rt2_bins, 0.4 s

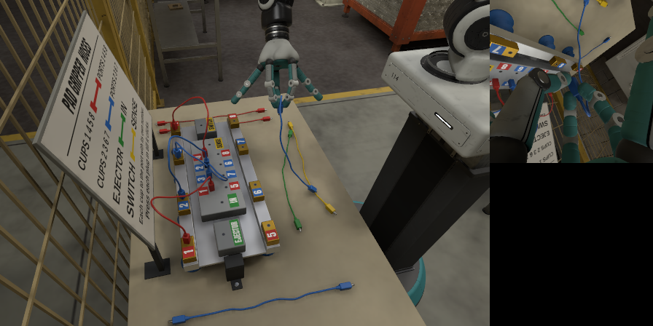R 466 -66 233, 9 66 -74, 13 73 67, 15, tips 0 -14 147, 112 -36 130, 11 12 147, -11 12 147, -113 -37 129. Base. Camera 696 521 668, -16 -67 -73, -97 22 1

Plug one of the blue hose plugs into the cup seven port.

0 180 122 79 128 128 128 221 128 128 128 128 128 128 126 128 127 130 128 127 128 128 128 128 128 128
